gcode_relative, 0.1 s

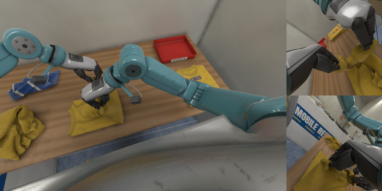R 335 84 178, 2 22 -98, 9 97 22, 0, tips 12 35 124, 21 47 124, 4 49 126. L 454 83 177, 0 0 -100, -9 100 0, 0, tips 14 -39 125, 22 -54 126, 4 -54 126. Base. Head -18 61. Camera 123 -20 565, 45 -15 -88, -31 -95 0

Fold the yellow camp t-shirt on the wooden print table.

T1 G91 G1 X0.9 Y13.3 Z-6.9 A0.3 B-0.1 C0.0 S0.0
T2 G91 G1 X0.1 Y13.2 Z-6.4 A0.0 B0.0 C0.0 S0.0
